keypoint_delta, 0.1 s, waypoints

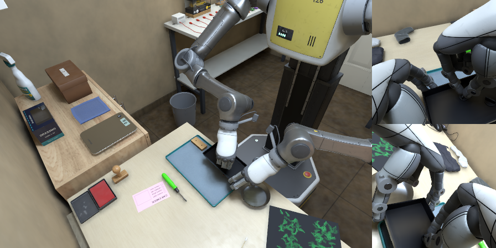R 97 705 492, -2 100 5, -25 5 -97, 0, tips 17 43 133, 18 57 135, 7 49 67, -11 46 60. L 143 718 456, -26 89 38, 77 -4 63, 82, tips 11 -2 134, 26 -100 135, 7 -100 135, -11 -47 60. Base. Camera 777, -6 70 71, 100 8 0

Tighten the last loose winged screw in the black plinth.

R500497500498500500502500499t500499500i500501500m500499501r500499501 L499499502490502488513501505t502469498i500514501m500515499r500501500 B500500500
